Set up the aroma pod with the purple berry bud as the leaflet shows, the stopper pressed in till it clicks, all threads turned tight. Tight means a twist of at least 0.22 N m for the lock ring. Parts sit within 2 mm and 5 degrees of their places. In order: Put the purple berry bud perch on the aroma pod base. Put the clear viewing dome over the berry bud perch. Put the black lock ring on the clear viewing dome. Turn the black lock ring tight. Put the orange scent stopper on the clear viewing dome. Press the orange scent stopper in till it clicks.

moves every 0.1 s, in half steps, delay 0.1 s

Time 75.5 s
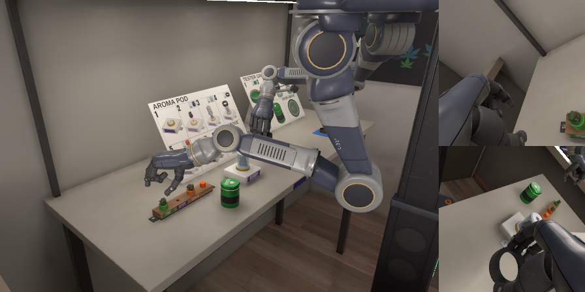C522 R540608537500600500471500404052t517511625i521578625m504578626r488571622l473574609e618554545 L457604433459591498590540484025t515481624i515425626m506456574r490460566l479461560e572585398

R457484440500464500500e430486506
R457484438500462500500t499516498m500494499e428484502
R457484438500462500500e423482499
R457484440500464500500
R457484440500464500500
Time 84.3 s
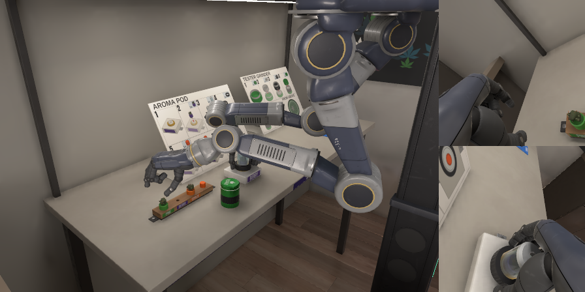C522 R519624509500600500574500568065t515507625i521587626m504587625r488587621l473589609e575576474 L457604432460591499590540484025t515481624i515425626m506456574r490460566l479461560e572585398

R500498498500394500500
R502500498500394500500
R502500498500394500500
R504500498500394502500
R504500498500394502500
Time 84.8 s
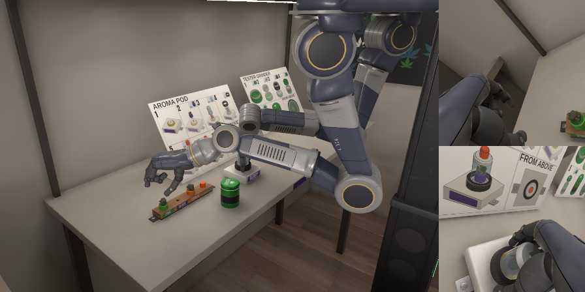C522 R518624508500600499482501598065t515507625i521587626m504587625r488587621l473589609e601588478 L457604432460591499590540484025t515481624i515425626m506456574r490460566l479461560e572585398

R504500498500394500500
R504500498500396500500
R504500500500404502500
R504498502500412502500
R502500502498416502500
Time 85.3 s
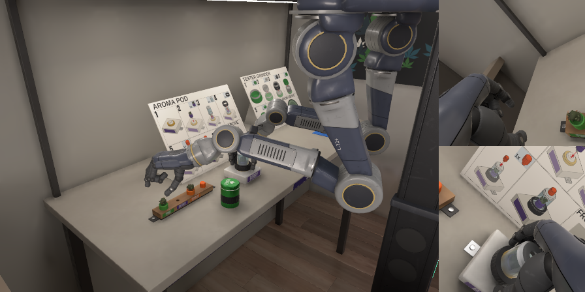C522 R519624507501600500410500543065t515507625i521587626m504587625r488587621l473589609e617590480 L457604432460591499590540484025t515481624i515425626m506456574r490460566l479461560e572585398

R502500502498416500500
R504500502500414500500
R504500502500408500500
R504500502498400500500
R502498502498396500500
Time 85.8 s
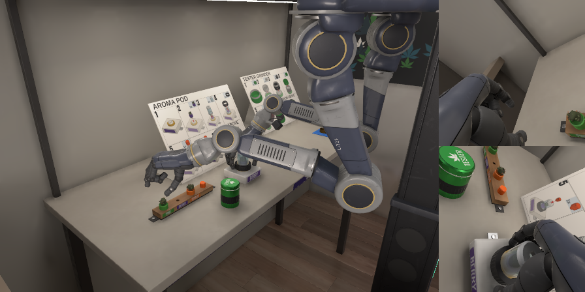C522 R520625507501600500408501460065t515507625i521587626m504587625r488587621l473589609e606589483 L457604432460591499590540484025t515481624i515425626m506456574r490460566l479461560e572585398

R502498502500394500500e406476539
R502498502500392500500
R502498500500392500500
R504498502500394498500
R504498502500394498500
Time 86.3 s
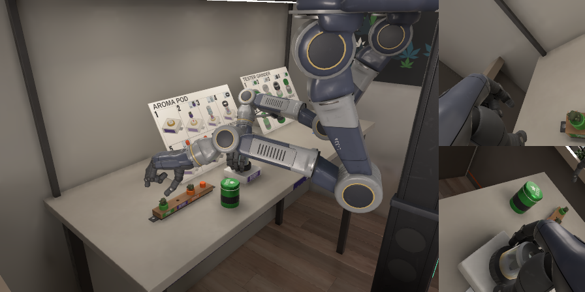C522 R520625508500600500485500401065t515507625i521587626m504587625r488587621l473589609e583580495 L457604432460591499590540484025t515481624i515425626m506456574r490460566l479461560e572585398

R502498504500394500500
R502498504500398500500
R502498502500416500500
R502498500500440500500
R502498500500468500500
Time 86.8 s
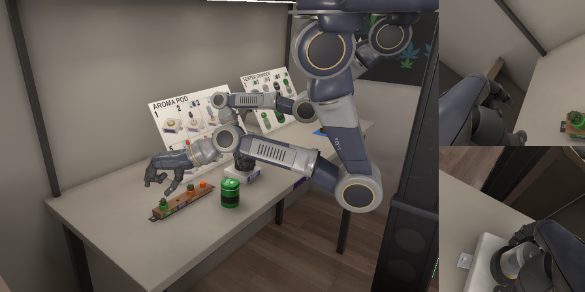C522 R520624509500600500563500422065t515507625i521587626m504587625r488587621l473589609e570569503 L457604432460591499590540484025t515481624i515425626m506456574r490460566l479461560e572585398

hold
hold
R502500500500504500500t500503500i500498500m500496500r500495500l500497500
R502502498500506500500t500504500m500495500l500496500
R502502498500508500500t500504500i500497500m500495500r500495500l500496500
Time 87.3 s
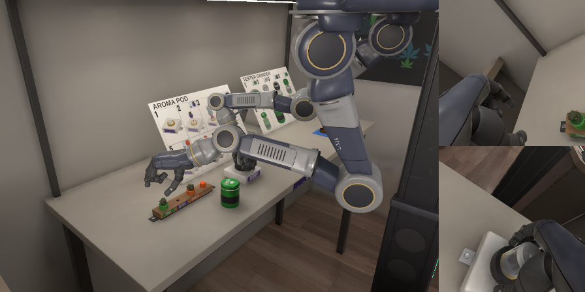C522 R520625509500600500565500424061t515509625i521586626m504584626r488583621l473586609e570569503 L457604432460591499590540484025t515481624i515425626m506456574r490460566l479461560e572585398

R502500498500512500500t500504500i500497500m500495500r500495500l500496500
R504498500500520500500t500504500m500495500r500495500l500496500
R504498500500530502500t500499500i500497500m500499500r500495500l500496500
R504498498500550502500i500497500r500495500l500496500
R502500498500570500500i500496500r500495500l500496500
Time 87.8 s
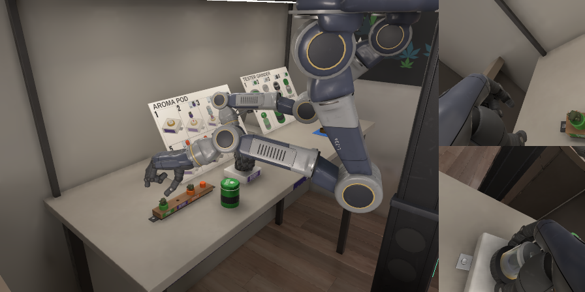C522 R520625508500600500543500410056t515510625i521582626m504581626r488576621l473579609e574573502 L457604432460591499590540484025t515481624i515425626m506456574r490460566l479461560e572585398

R502500498500586500500i500495500r500495500l500496500
R502500498500596500500t500505499i500498499m500498499r500501500l499500500
R502500498500602500500t501512499i500495499m500496499l500501500
R502500498500602500500t501518498i499492499m500495499r500503500
R502498498500600500500t501518498i499490499m500494499
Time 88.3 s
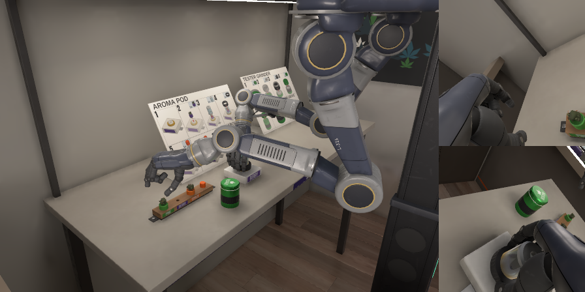C522 R520625508500600500456500410052t515513624i521580625m504581625r488575621l473578609e590584492 L457604432460591499590540484025t515481624i515425626m506456574r490460566l479461560e572585398

R500498498500600500500t501519498i499488499m501492499r500498500l500498500
R500500498500602500500m501491499
R500500498500602500500
R500500498500598500500
R500500500500594500500
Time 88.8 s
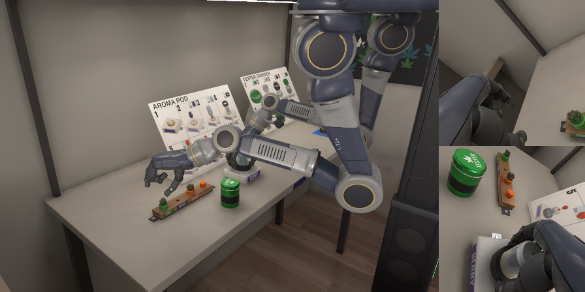C522 R519625508501600500401501483052t515513625i521580626m504580626r488573621l473576609e611589481 L457604432460591499590540484025t515481624i515425626m506456574r490460566l479461560e572585398

R500500500502590500500
R500500500502586500500
R500500500500586500500
R500500500500590500500
R500500500500594500500
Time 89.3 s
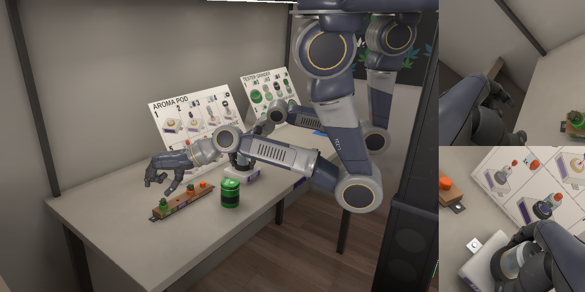C522 R519625508500600500421501562052t516513625i521580626m504580626r488573621l473576609e616590480 L457604432460591499590540484025t515481624i515425626m506456574r490460566l479461560e572585398

R500500500500598500500
R500500502500600500500
R500500502500602500500
R502500502500604500500
R502500502500602498500
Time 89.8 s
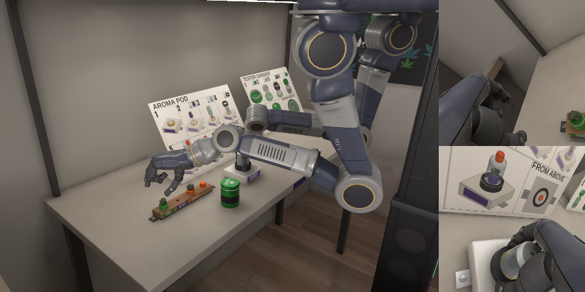C522 R518625508499600500504500600052t515513625i521579626m504580626r488573621l473576609e596587478 L457604432460591499590540484025t515481624i515425626m506456574r490460566l479461560e572585398

R502500502498602498500
R504500502498602500500
R504500502500602500500
R504500502500602500500
R504498500498596500500
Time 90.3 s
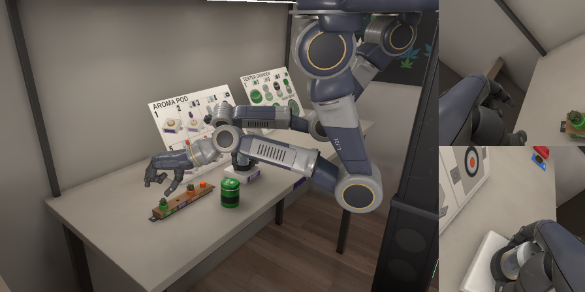C522 R519625509500600501584500554051t515513625i521579626m504580626r488573621l473576609e571574476 L457604432460591499590540484025t515481624i515425626m506456574r490460566l479461560e572585398

R504498500498578500500
R502498500500554500500
R502498500500526500500e480482502
hold
hold
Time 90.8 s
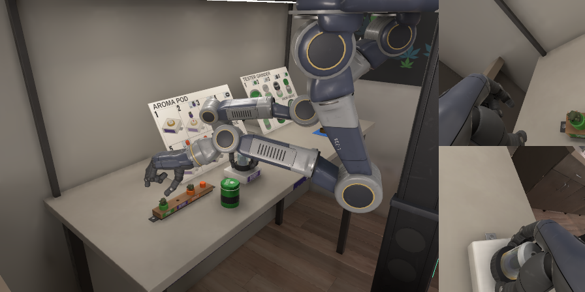C522 R519625509500600500599500514052t515513625i521579626m504580626r488573621l473576609e563567477 L457604432460591499590540484025t515481624i515425626m506456574r490460566l479461560e572585398

hold
Rt500513499i500493499m500495499
Rt500503500i500498500m500499500
Rt500499500i500501500m500501500r500501500l500501500
Rt500498500i500502500m500502500r500503500l500503500
Rt500497500i500503500m500503500r500504500l500504500
Rt500495500i500505500m500505500r500507500l500507500
Rt500495500i500505500r500511500l500510500
Rl500508500
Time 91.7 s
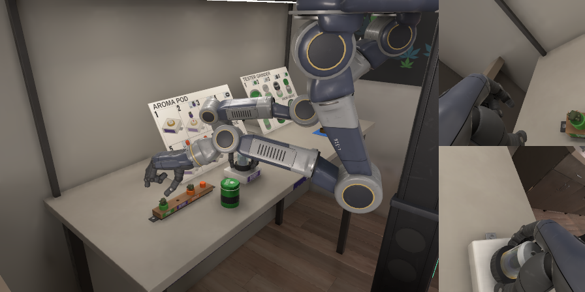C522 R519625509500600500599500515062t515508625i521585626m504586626r488580622l472583610e563567477 L457604432460591499590540484025t515481624i515425626m506456574r490460566l479461560e572585398

R504500500500492500500t500499500i500501500
R502498500500468500500r500502500l500501500
R502498500500440500500
R502498498500414502500
R502498498500400502500
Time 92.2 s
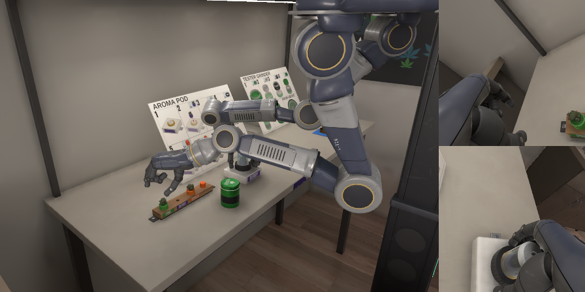C522 R519625509500600500589500545066t515506625i521587626m504587626r488587622l472589609e571574475 L457604432460592499590540484025t515481624i515425626m506456574r490460566l479461560e572585398

R502498498500394500500
R502500498500394500500
R502500498500394500500
R502500498500394500500
R502500498500394500500
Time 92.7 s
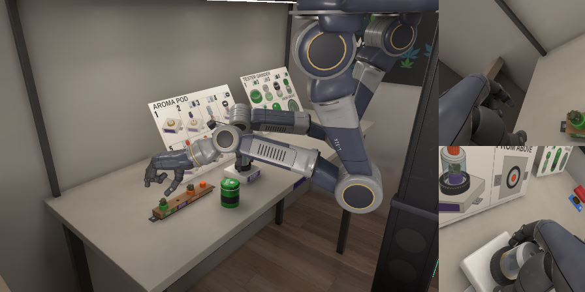C522 R518625508500600499510501600066t515506625i521587626m504587626r488587622l472589609e596587478 L457604432460591499590540484025t515481624i515425626m506456574r490460566l479461560e572585398

R504500496500394500500
R504500498500394500500
R504498500500396502500
R504498500500406502500
R504500502500414502500
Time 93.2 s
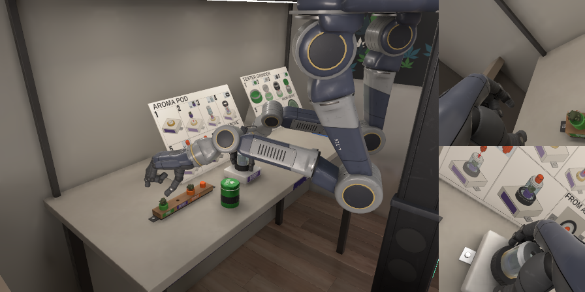C522 R519625507501600500422501562066t515506625i521587626m504587626r488587622l472589609e616590480 L457604432460591499590540484025t515481624i515425626m506456574r490460566l479461560e572585398

R502500502498416502500
R502500502498416500500
R504500502500412500500
R504500502500406500500
R504498502500400500500
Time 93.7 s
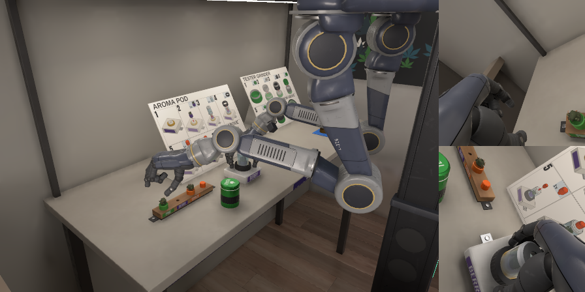C522 R519625507501600500401501486066t515506625i521587626m504587626r488587622l472589609e610589482 L457604432460591499590540484025t515481624i515425626m506456574r490460566l479461560e572585398

R502498502500396500500e413484532
R502498502498394500500
R502498500498392500500
R504498502500392500500
R504498502500394498500
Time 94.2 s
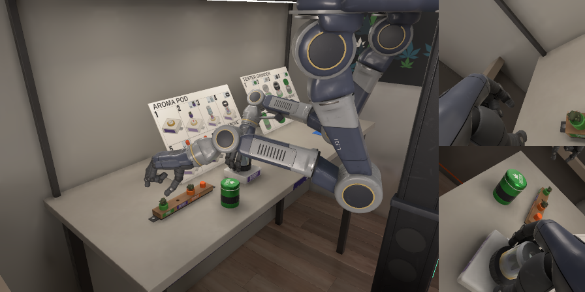C522 R519625508499600500458500409066t515506625i521587626m504587626r488587622l472589609e588583493 L457604432460591499590540484025t515481624i515425626m506456574r490460566l479461560e572585398

R504498504500394498500
R502498504500394500500
R502498502500398500500
R502498500500418500500
R502498500500444500500
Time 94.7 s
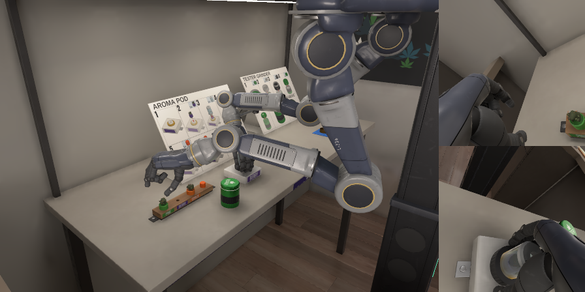C522 R520625509500600500551500414066t515506625i521587626m504587626r488587622l472589609e571570503 L457604432460591499590540484025t515481624i515425626m506456574r490460566l479461560e572585398

R502498500500472500500
hold
R502500500
hold
Rt500503500i500497500m500495500r500495500l500497500
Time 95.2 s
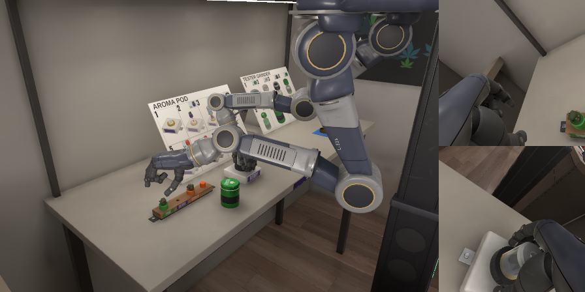C522 R520625509500600500566500425066t515506625i521587626m504587626r488587622l472589609e570569504 L457604432460591499590540484025t515481624i515425626m506456574r490460566l479461560e572585398

R502500500500502500500l500497500
R502500498500506500500i500497499m500495499r500495500l500498499
R502500498500510502500t500503500i500497500m500494500r500495500l500502499
R504500500500512502500t500503500i500495500m500494500r500495500l499503498
R504500500500520500500t500503500i500495500m500500499r500495500l499503498
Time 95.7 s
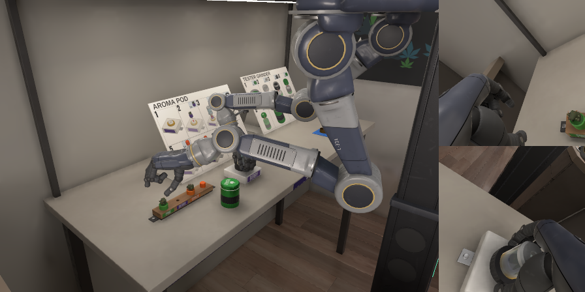C522 R520625509500600500561500421056t515510625i521582626m504580626r488579622l474582611e571570503 L457604432460591499590540484025t515481624i515425626m506456574r490460566l479461560e572585398

R502500500500532500500t500504500i500495500r500495500l499508498
R502498500500552500500t500502500i499499500m500498500r500497500
R502500498500572500500t501509499i499495500m500494500
R502500498500588500500t501516498i499491499m500492499
R502500498500598500500t501518498i499490499
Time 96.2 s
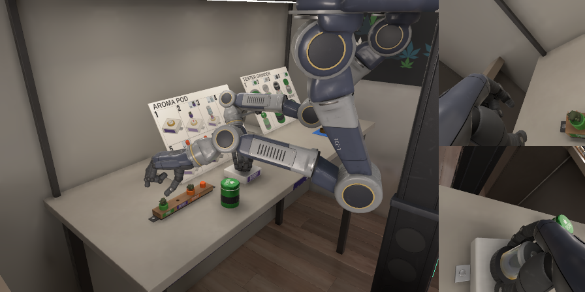C522 R520625508500600500510500401052t515512625i521580626m504580625r488575622l472590609e579577500 L457604432460591499590540484025t515481624i515425626m506456574r490460566l479461560e572585398

R502500498500600500500t501519497i499488498m500491498r500498500l500499500
R502500498502600500500e566540444
R500500496502602500500r500498500
R500500498500602500500m501491499l500498500
R500500500500600500500
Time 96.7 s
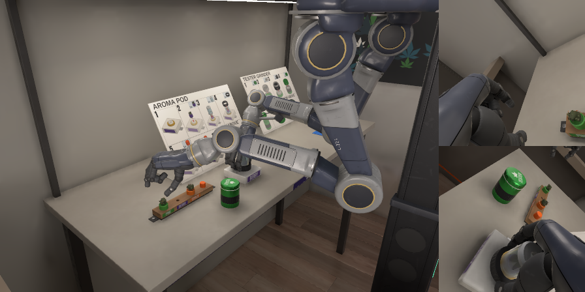C522 R520625508500600500424500435051t516513624i521579625m503579625r488573622l473588609e599587486 L457604432460591499590540484025t515481624i515425626m506456574r490460566l479461560e572585398

R500500500500600500500
R502500500500596500500
R502500498500590500500t499518498i500489499l500499500
R500500498500586500500
R500500500500586500500
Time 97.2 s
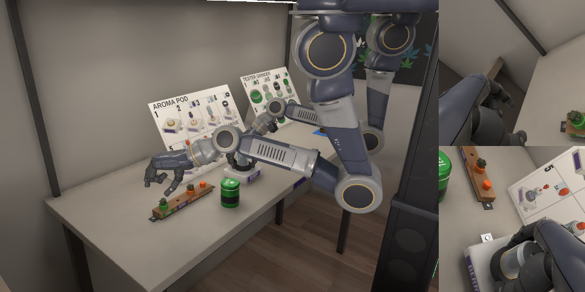C522 R519625508500600499401500517052t515513624i522579625m504580626r488573622l473586609e616590480 L457604432460591499590540484025t515481624i515425626m506456574r490460566l479461560e572585398

R502500500502586500500l500499500
R502500500500588498500
R500500500500590498500
R500500500500594498500
R502500502500600500500
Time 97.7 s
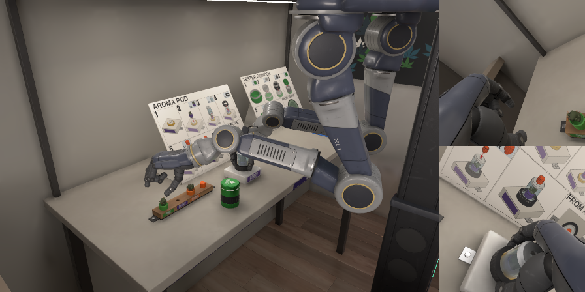C522 R519625508500600500447500585052t514513625i522579626m504580626r488573622l473585609e610589480 L457604432460591499590540484025t515481624i515425626m506456574r490460566l479461560e572585398

R502500502500602500500t502519497l500499500
R502500502500602500500e405478479
R502500502500602500500
R502500502498602500500
R502500502498602500500
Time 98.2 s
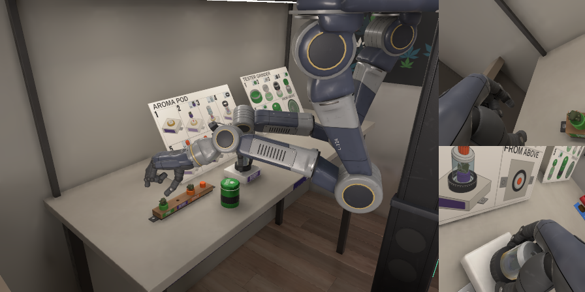C522 R519625509499600500540500592051t515512624i522579626m504579626r488573622l473584609e586583476 L457604432460591499590540484025t515481624i515425626m506456574r490460566l479461560e572585398

R502500502500602500500
R504500500500602500500
R504500500498596500500
R502498500498578500500
R502498500500556502500
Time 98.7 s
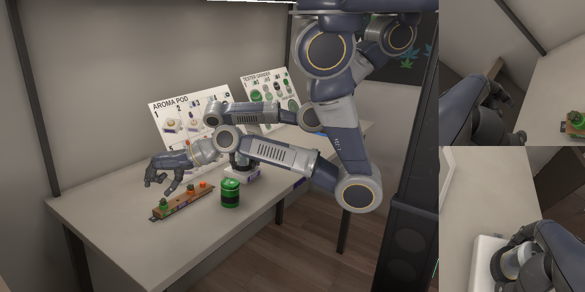C522 R519625509501600500596499527051t515513624i522579626m504579626r488573622l473584609e565569477 L457604432460591499590540484025t515481624i515425626m506456574r490460566l479461560e572585398

R502498500500530502500
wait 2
Rt501518497m500492498l500499500
Rt500508499i499495499m500496499
Rt500499500i500501500m501500500l500501500
Rt500498500i500501500m500501500r500502500l500503500
Rt500497500i500502500m500503500r500504500
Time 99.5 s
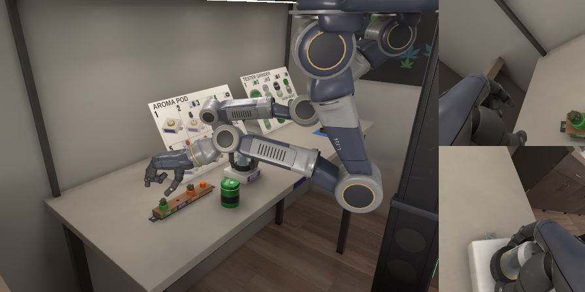C522 R519625509500600500599500514055t515511624i522581626m504581626r488573622l472585609e563567478 L457604432460591499590540484025t515481624i515425626m506456574r490460566l479461560e572585398

Rt500497500i500503500m500503500r500505500l501502500
Rt500495500i500506500m500506500r500511500l500505499
Rt500497500m500504500r500511500l500503500
R504500500i499502500
hold
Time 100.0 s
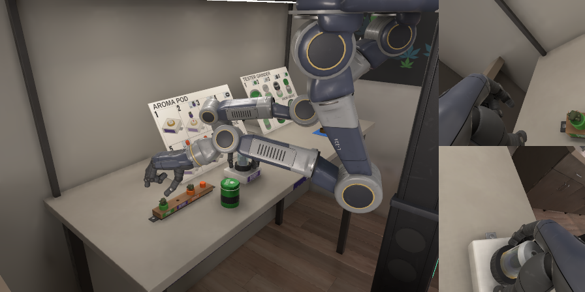C522 R519625509500600500599500514065t515507624i522587626m504587626r488586622l472590609e563567478 L457604432460591499590540484025t515481624i515425626m506456574r490460566l479461560e572585398

hold
R502498500500482500500m500500499
R502498500500456500500
R502498500500428500500
R502498500500408500500
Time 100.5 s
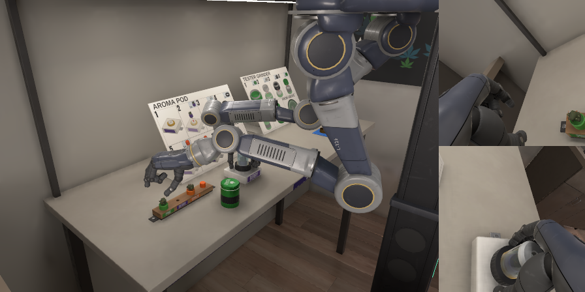C522 R519625509500600500590500544065t515506624i521587626m504587625r488587622l473589609e569572476 L457604432460592499590540484025t515481624i515425626m506456574r490460566l479461560e572585398

R502498498500398500500
R502498498500394500500
R502500498500392500500
R502500498500394500500
R502500498500394500500
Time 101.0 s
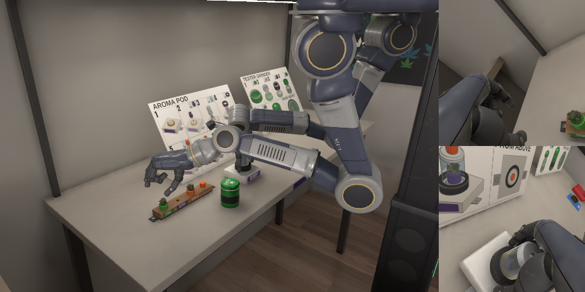C522 R518625508500600500512500599065t515506624i521587626m504587625r488587622l473589609e593586478 L457604432460591499590540484025t515481624i515425626m506456574r490460566l479461560e572585398

R504500498500394502500
R504500496500394502500
R504500498500394500500
R504498500500400500500
R504498500500410502500
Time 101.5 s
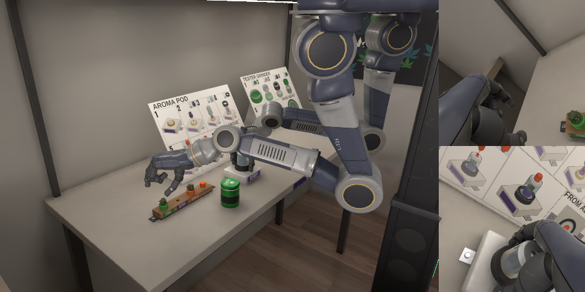C522 R519625507501600500423501564065t515506624i521587626m504587625r488587622l473589609e615590481 L457604432460591499590540484025t515481624i515425626m506456574r490460566l479461560e572585398

R502500502498414502500
R502500502498414500500
R502500502500416500500
R504500502500412500500
R504500502498404500500
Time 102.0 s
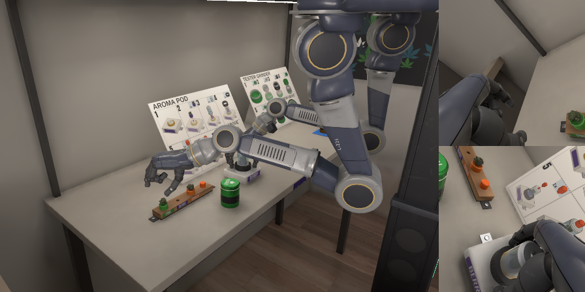C522 R519625507501600500401501488065t515506624i521587626m504587625r488587622l473589609e612589481 L457604432460591499590540484025t515481624i515425626m506456574r490460566l479461560e572585398

R504498502498398500500e418488525
R502498502500394500500
R502498500500392500500
R504498502500392500500
R504498502500394500500
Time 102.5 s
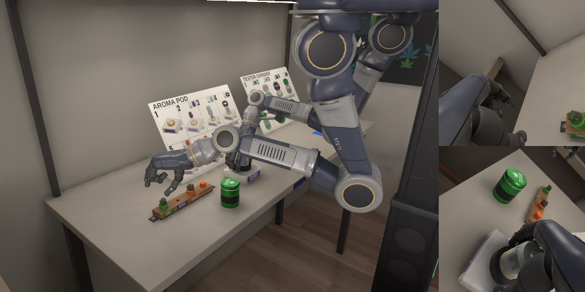C522 R520625508500600501456500410065t515506624i521587626m504587625r488587622l473589609e590584492 L457604432460591499590540484025t515481624i515425626m506456574r490460566l479461560e572585398

R502498502500394498500
R502498502500394498500
R502498502500394500500
R502498502500406500500
R502498502500428500500
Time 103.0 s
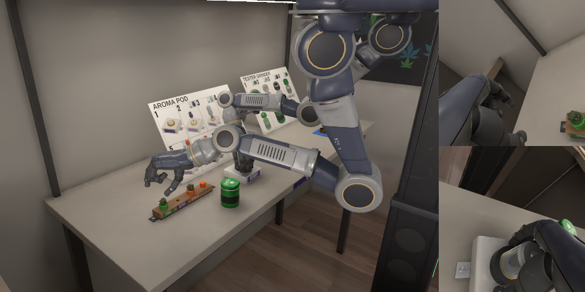C522 R520625509500600500550500413065t515506624i521587626m504587625r488587622l473589609e573571503 L457604432460591499590540484025t515481624i515425626m506456574r490460566l479461560e572585398

R502498502500454500500
R502498500500480500500
hold
hold
R502500500500504500500t500505500i500497500m500496500r500496500l500497500
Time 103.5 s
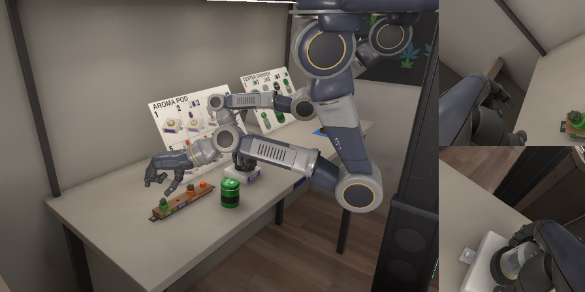C522 R520625509500600500567500425065t515506624i521587626m504587625r488587622l473589609e570569503 L457604432460591499590540484025t515481624i515425626m506456574r490460566l479461560e572585398

R502502498500506500500i500496500m500495500r500495500l500496500
R502502498500510500500t500505500i500496500m500495500r500495500l500496500
R502500500500512500500t500505500i500496500m500495500r500495500l500496500
R504498500500520500500i500496500m500495500r500495500l500496500
R504498500500530502500t501500500i500500499m500500501r500496500l500495500
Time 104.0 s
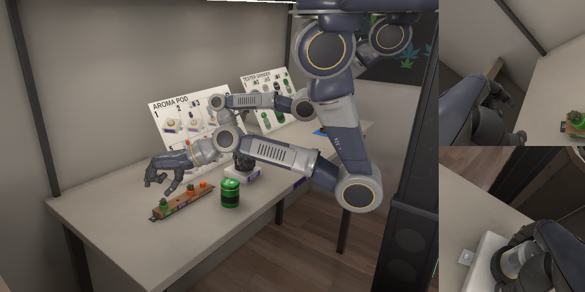C522 R520625509501600500558500419055t515511624i521582626m504581625r488579622l473582609e571570503 L457604432460591499590540484025t515481624i515425626m506456574r490460566l479461560e572585398

R504500498500550502500t501507500i500497500m500499500
R502500498500570500500t501515498i500494499m500497499
R504500498500586500500t502520497i500491499m500495498
R504500496500596500500m500495499e556546457
R504498496500600500500t502519497i499489499m500493499r500497500l500498500
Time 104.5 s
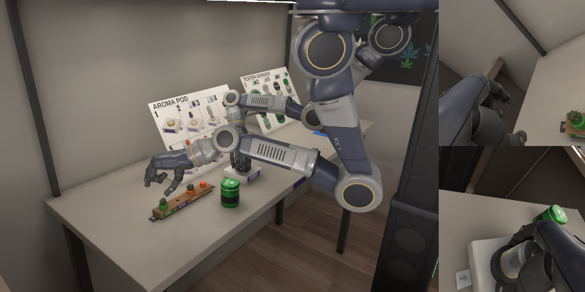C522 R520625508500600500493500400052t515514624i521581625m504581625r488577622l473579609e582579497 L457604433460591499590540484025t515481624i515425626m506456574r490460566l479461560e572585398

R501498494500602500500m500492499
R501500494500602500500r500498500
R500500496500602500500
R500500496500600500500
R500500496502600502500
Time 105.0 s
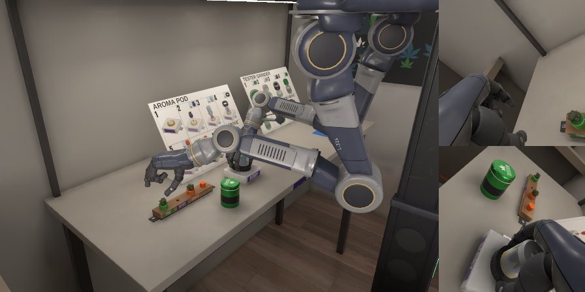C522 R520626508501600499414500449052t515514624i521581625m504581625r488575622l473577609e603588484 L457604432460591499590540484025t515481624i515425626m506456574r490460566l479461560e572585398

R500500498502596502500
R500500498502590500500
R498500498500586500500
R498500498500586500500
R498498498500586500500
